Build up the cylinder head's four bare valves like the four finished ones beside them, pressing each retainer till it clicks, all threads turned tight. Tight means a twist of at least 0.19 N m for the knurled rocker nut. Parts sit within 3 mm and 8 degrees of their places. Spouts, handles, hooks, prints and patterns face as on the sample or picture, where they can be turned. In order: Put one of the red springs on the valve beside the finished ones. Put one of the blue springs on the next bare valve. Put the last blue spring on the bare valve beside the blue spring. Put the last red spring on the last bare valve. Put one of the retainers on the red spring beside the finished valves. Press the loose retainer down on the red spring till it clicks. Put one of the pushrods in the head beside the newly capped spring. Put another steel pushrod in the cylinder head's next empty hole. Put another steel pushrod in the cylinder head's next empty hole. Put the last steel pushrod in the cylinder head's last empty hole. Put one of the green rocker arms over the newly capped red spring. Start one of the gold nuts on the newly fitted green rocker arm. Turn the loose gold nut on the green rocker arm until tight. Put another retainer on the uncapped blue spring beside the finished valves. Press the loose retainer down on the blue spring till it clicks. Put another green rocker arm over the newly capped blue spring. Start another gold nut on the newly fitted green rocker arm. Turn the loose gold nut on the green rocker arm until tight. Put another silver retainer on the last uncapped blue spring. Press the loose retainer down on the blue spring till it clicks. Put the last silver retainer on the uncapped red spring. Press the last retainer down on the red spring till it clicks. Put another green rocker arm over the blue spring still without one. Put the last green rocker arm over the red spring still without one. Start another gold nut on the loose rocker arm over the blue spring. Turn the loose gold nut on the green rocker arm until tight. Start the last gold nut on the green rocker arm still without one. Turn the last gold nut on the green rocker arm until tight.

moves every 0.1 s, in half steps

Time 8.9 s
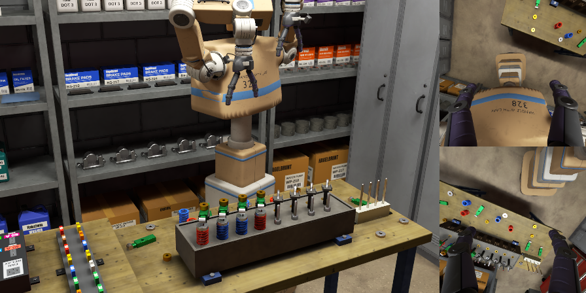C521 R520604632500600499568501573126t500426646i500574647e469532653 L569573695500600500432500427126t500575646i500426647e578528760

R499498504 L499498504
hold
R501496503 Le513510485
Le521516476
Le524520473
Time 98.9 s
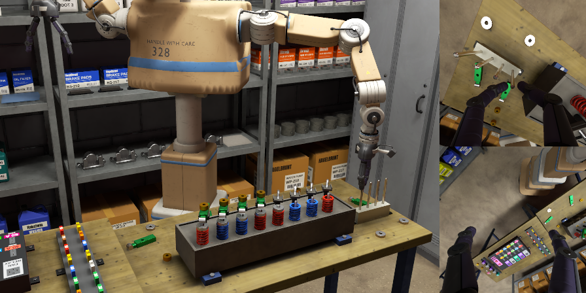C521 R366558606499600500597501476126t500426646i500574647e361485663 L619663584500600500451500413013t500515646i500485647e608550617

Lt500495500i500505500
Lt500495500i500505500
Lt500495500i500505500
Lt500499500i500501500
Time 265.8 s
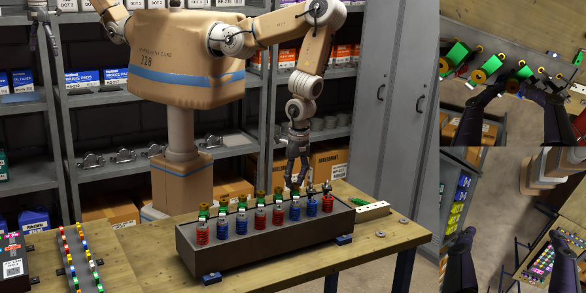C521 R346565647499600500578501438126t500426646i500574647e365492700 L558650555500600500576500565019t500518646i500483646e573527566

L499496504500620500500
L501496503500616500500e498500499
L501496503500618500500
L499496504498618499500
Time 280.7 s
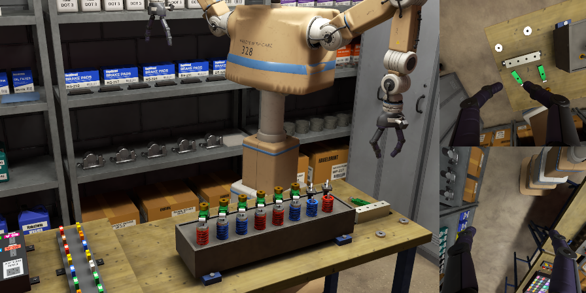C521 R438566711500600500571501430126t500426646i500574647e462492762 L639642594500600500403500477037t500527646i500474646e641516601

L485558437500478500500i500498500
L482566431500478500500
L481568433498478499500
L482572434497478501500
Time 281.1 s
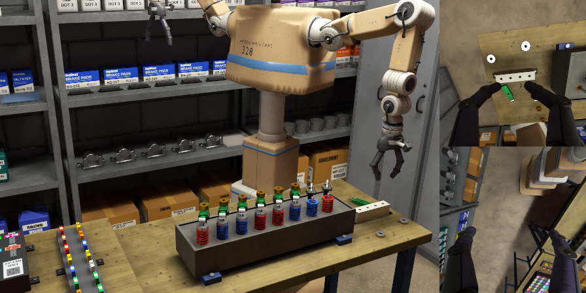C521 R438565711499600500571501430126t500426646i500574647e462492762 L635657580500600501408500461040t500529646i500472647e645533595

L483574437497480501500
L483578440498480499500
L489580446497480498500
L492580458498484499500
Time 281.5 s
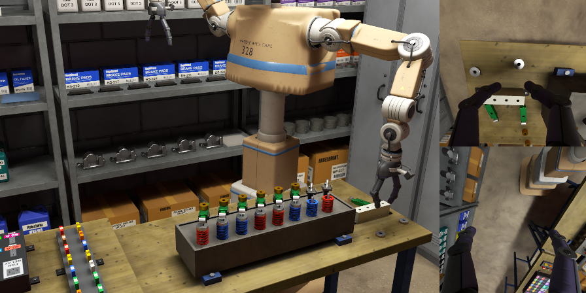C521 R438565711500600500571501430126t500426646i500574647e462492762 L632674566500600500415500447040t500529646i500472647e651563598

L489582470498490499500
L488568482498494499500
L491548492
L495524497
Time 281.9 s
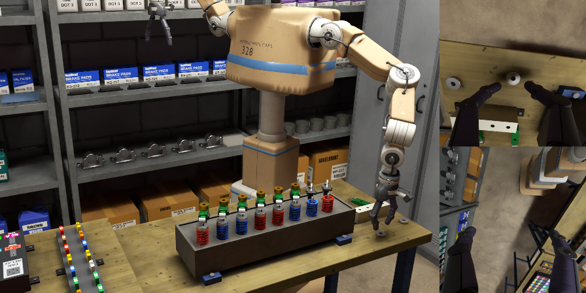C521 R438565711500600500571501430126t500426646i500574647e462492762 L630689562500600501418500442040t500529646i500472647e644583600

L500506500
hold
hold
L501510503
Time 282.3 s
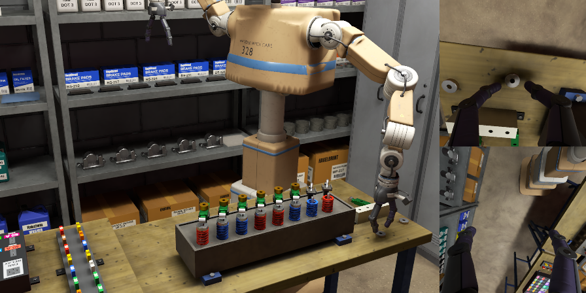C521 R438565711499600500571501430126t500426646i500574647e462492762 L630690561500600500418500443040t500529646i500472647e644584600

L501522503
L501524503
L502518501
L502508501
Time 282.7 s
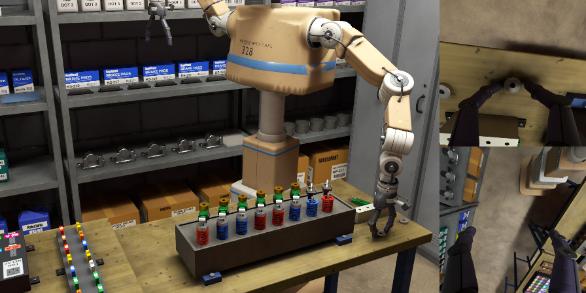C521 R438565711499600501571501430126t500426646i500574647e462492762 L630695561500600500418500443040t500529646i500472647e641588600

hold
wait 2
Lt500496500i500504500
hold
Lt500496500
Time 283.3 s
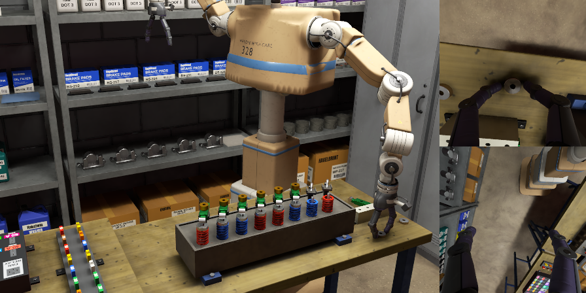C521 R438565711499600500571501430126t500426646i500574647e462492762 L630695561500600500418500443036t500526646i500473646e640588600

Lt500496500i500504500
L499500504t500496500i500504500
Lt500496500i500504500
Lt500496500i500504500
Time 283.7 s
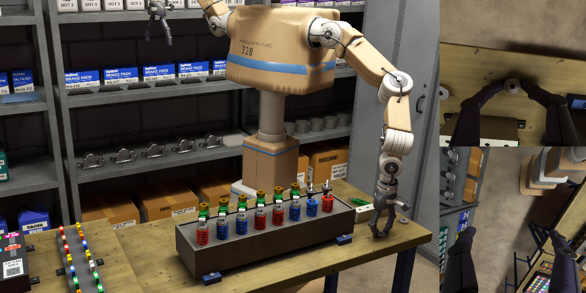C521 R438565711499600501571501430126t500426646i500574647e462492762 L630695561500600500418500443030t500523646i500476646e640588600

Lt500496500
Lt500498499
Lt500495498i500508498
L502498504
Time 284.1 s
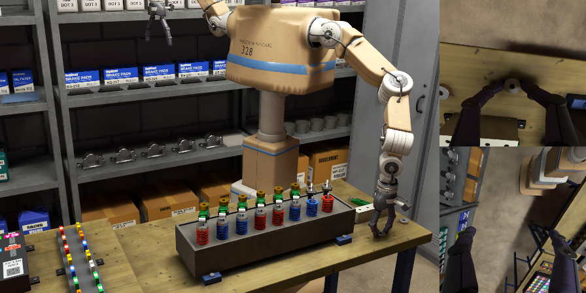C521 R438565711499600500571501430126t500426646i500574647e462492762 L630695561500600500418500443028t500522646i500477646e641588600

L501492503i500508498
L501484503t500495499
L501478503t500496499i500506499
L501480503t500497499i500503499
